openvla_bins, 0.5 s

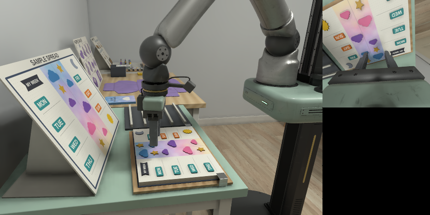R -17 78 632, -1 94 33, -9 32 -94, 49. Base. Camera 356, 1 -94 -33

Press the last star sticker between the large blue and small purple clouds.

136 57 104 128 86 113 254 128 128 128
